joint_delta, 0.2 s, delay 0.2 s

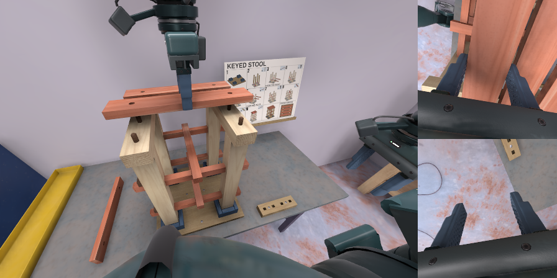R joints 87 118 -67 137 106 -103 -56, 200 -429 350, 0 -1 -100, 97 -24 0, 61. L joints 130 2 -100 72 -50 96 158, 415 -48 496, 0 1 -100, 100 0 0, 52. Torso joints 395. Base. Head -15 41. Camera 111 -22 632, 73 -20 -65, -26 -97 0

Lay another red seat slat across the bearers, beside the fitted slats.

L494505497520495479513490 B500500500
